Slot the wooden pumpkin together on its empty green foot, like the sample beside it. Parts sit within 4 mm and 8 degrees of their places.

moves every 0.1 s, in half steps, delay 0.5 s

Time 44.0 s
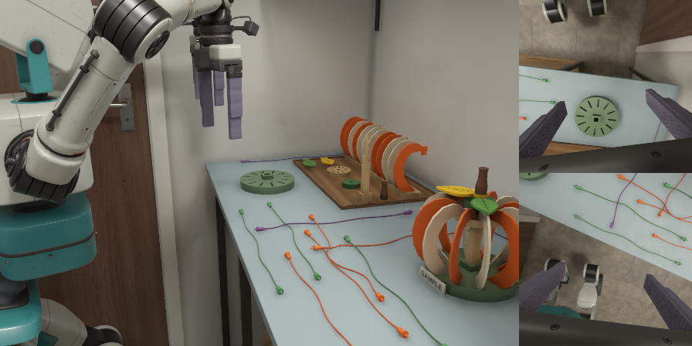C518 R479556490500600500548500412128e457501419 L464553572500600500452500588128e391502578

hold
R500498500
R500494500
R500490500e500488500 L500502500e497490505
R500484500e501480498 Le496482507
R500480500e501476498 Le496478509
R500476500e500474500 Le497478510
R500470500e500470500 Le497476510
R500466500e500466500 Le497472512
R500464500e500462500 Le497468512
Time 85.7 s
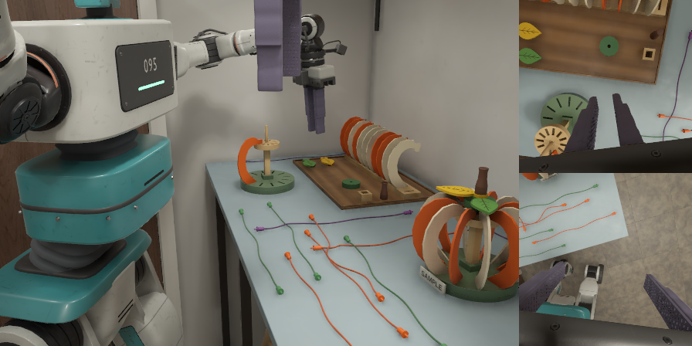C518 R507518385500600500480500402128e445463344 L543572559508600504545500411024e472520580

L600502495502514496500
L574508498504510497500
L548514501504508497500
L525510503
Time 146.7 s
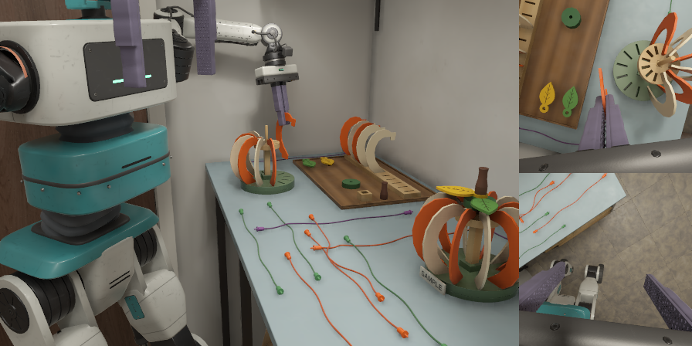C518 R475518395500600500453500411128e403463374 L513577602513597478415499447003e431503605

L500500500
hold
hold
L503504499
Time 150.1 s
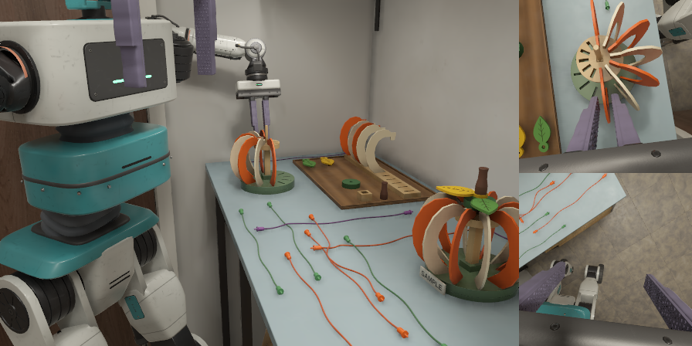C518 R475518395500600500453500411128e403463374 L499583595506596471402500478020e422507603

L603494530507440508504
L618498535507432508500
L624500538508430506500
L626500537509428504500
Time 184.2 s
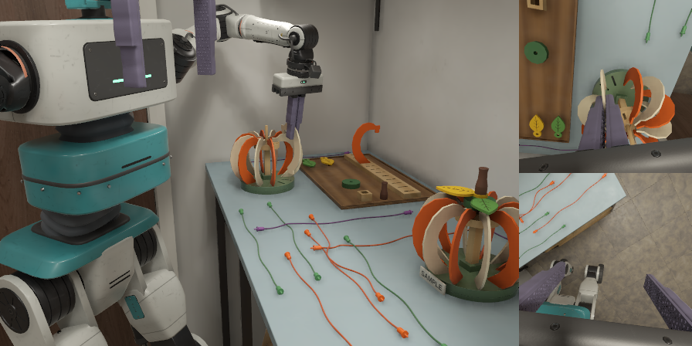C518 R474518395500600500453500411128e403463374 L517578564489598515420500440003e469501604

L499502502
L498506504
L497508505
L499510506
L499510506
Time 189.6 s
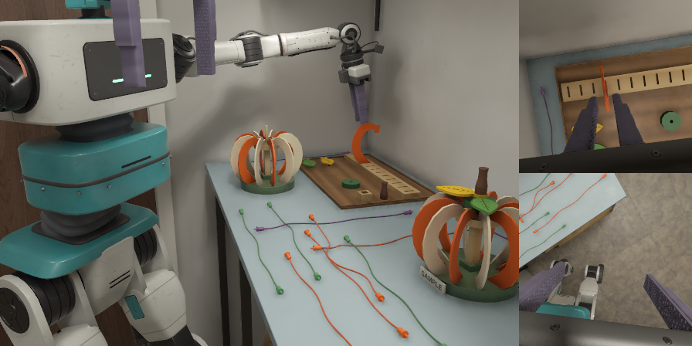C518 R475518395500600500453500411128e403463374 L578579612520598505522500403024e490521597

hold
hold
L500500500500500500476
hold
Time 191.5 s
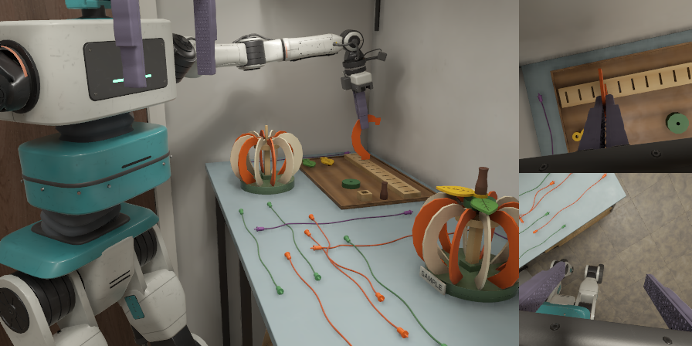C518 R475518395500600500453500411128e403463374 L578580611519598505509504400003e491522596

L443500457507600517500
L441502456506600516500
L444502455503600517500
L446500456503600517500
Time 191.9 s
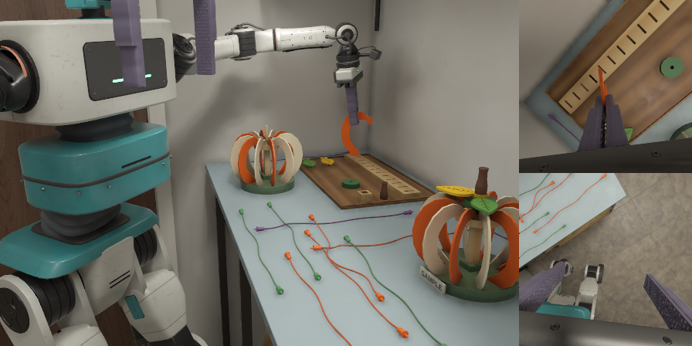C518 R474518395500600500453500411128e403463374 L567578603512599506444512418003e484514600

L443500457501600516500
L443500457497600516500
L443500457495600515500
L443502457495600515500e484500506
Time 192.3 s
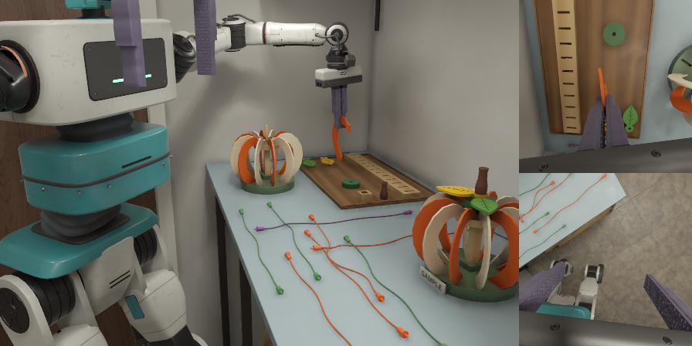C518 R474518395500600500453500411128e403463374 L556578595505600505405507471003e479510602

L442502459492600516500e487500505
L442500463491600518500e490496502
L441502467491600518500
L441502471489596517500
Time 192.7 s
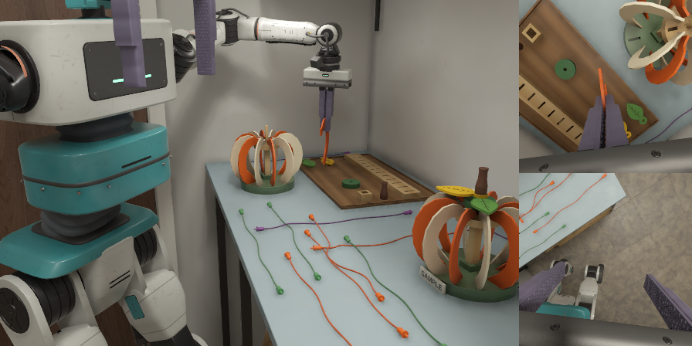C518 R474518395500600500453500411128e403463374 L544578586497600504411496545003e474505603

L446502478488586516500
L460506485489566513500
L479510492494546508500
L493508496496524505500
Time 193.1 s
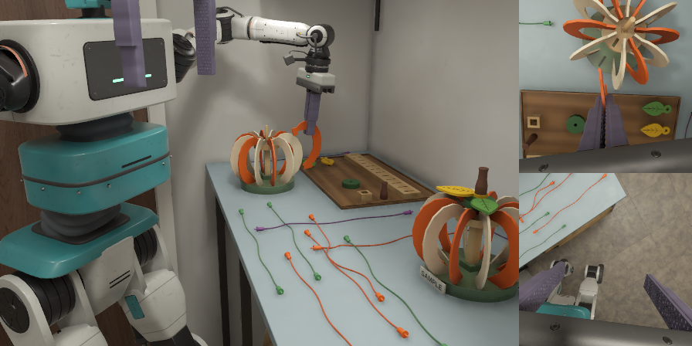C518 R475518395500600500453500412128e403463374 L531578577488599505467492594003e471504604

hold
hold
L500500500
hold
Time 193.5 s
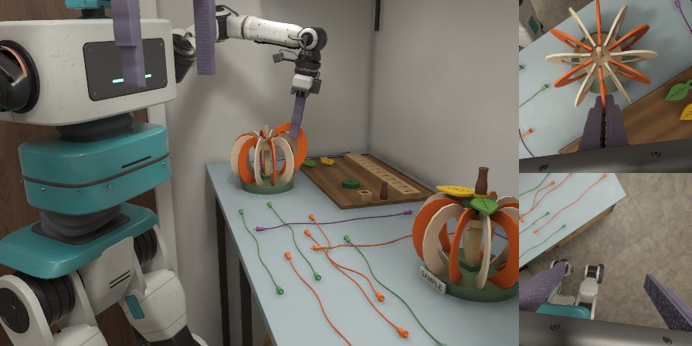C518 R474518395500600500453500411128e403463374 L521579573481598506524499597003e468503604

L497504501
L494508499
L492508498
L494508499
L496510500
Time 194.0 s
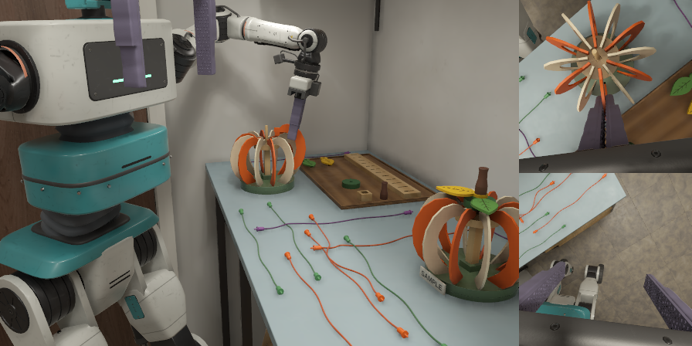C518 R475518395500600500453500411128e403463374 L520580573480598506531500595003e469503604

L498512499
L500512500
L500512500
L500510500
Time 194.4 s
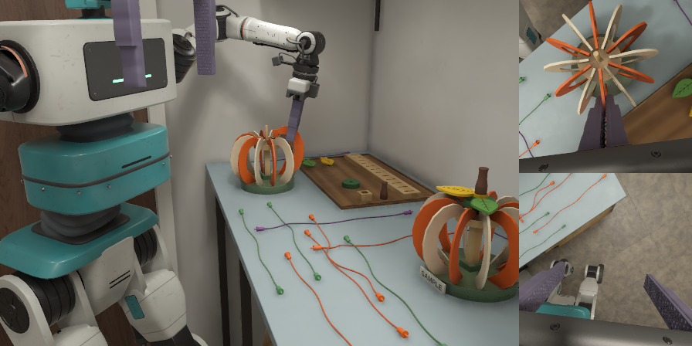C518 R475518395500600500453500411128e403463374 L519582572480598506531500595003e468502604

L500510500
L500512500
L500512500
L500512500
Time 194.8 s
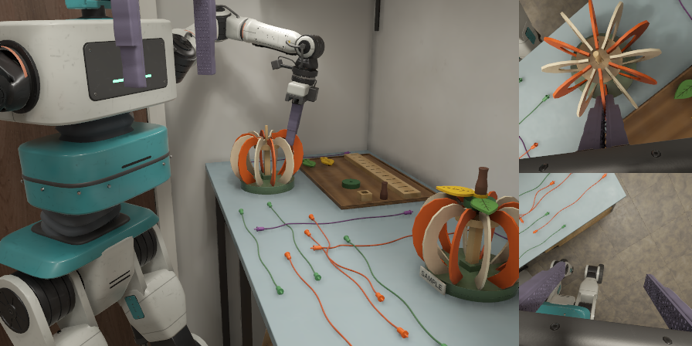C518 R475518395500600500453500411128e403463374 L519584572480598506531500595003e468502604

L500510500
hold
L500502500
hold
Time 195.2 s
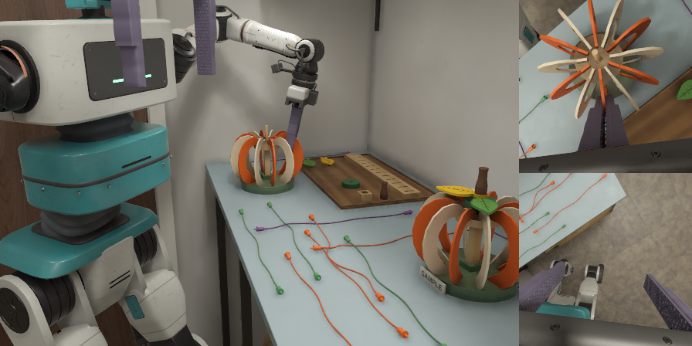C518 R475518395500600500453500411128e403463374 L519587573480598506531500595003e469503604

hold
L500502500500500500517
hold
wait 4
L503488499
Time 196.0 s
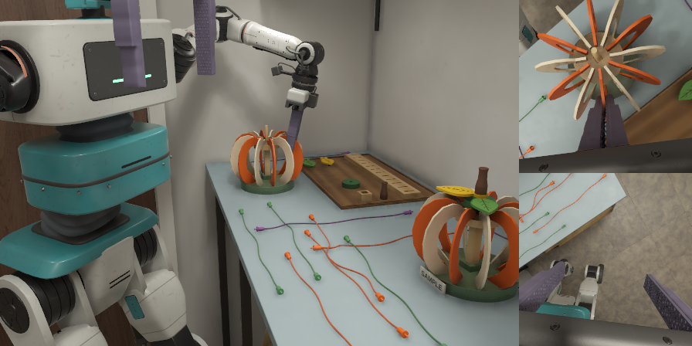C518 R474518395500600500453500411128e403463374 L519588572480598506531500595003e469503604

L508466497
L511452496
L511450496500498500500
L518466495501492498500
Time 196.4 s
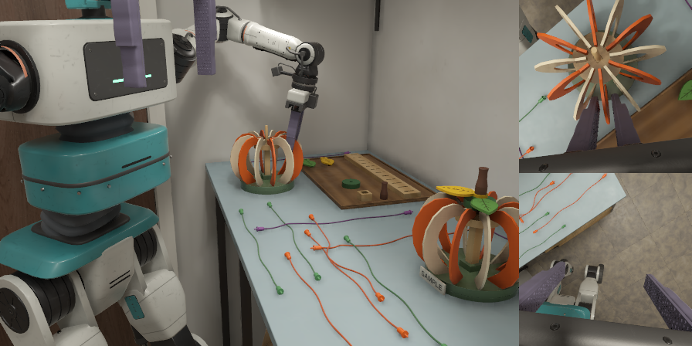C518 R475518395500600500453500411128e403463374 L519588572480598506531500595020e469503604

L531490495503482495500
L554518495504466491540
L580540492504450487540
L597556492503440484540
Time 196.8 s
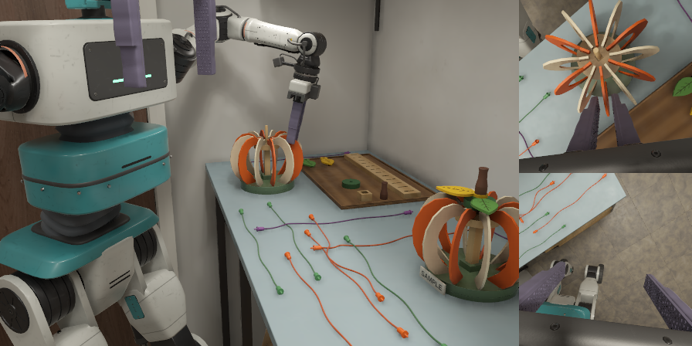C518 R475518395500600500453500411128e403463374 L521579572480598506530500595020e469503604

L604562493503436484533
L604564493502436483500
L599560493502438483500
L582550496500448487500
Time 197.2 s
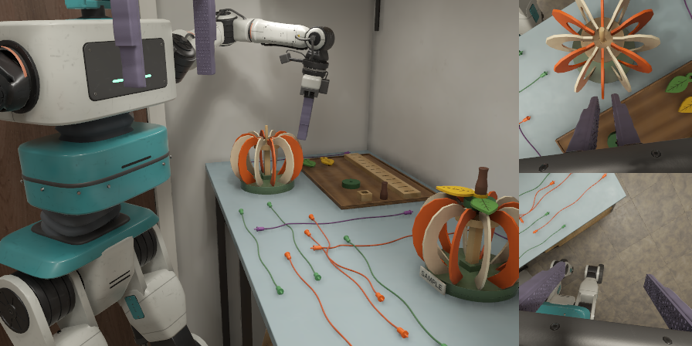C518 R474518395500600500453500411128e403463374 L532582570486599505506496600033e476508603

L557540497499462488500
L532526498500478491500
L512510499500492496500
hold
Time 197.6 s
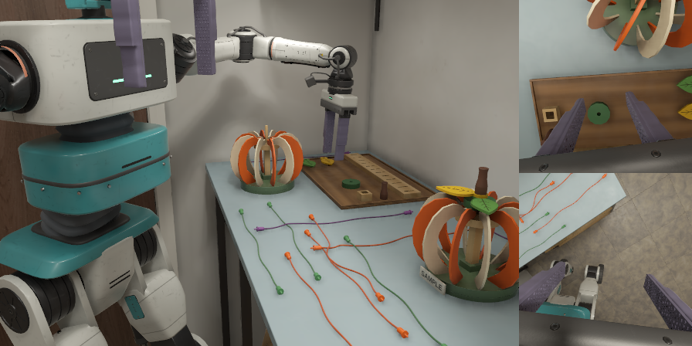C518 R475518395500600500453500411128e403463374 L554595569495600501459497591066e489521598

hold
hold
L502524501
L502546501
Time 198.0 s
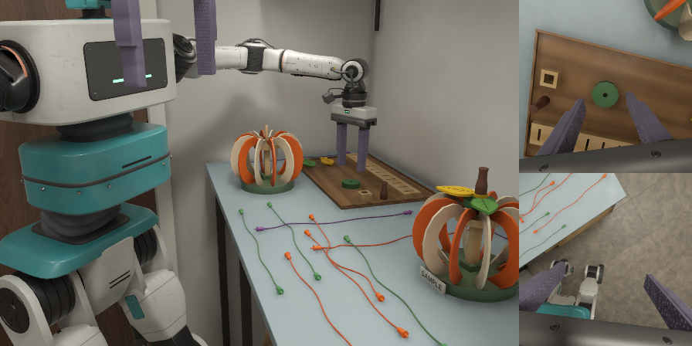C518 R475518395500600500453500411128e403463374 L562601568500600500442500582066e492525595

L500554500
L500546500
L500528500
hold
hold
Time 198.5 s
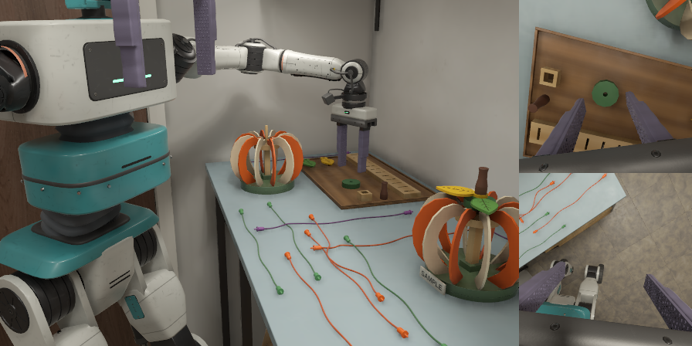C518 R474518395500600500453500411128e403463374 L562603568500600500442500582066e493526595

L500498500500500500460
L500500500500500500460
L500500500500500500460
hold
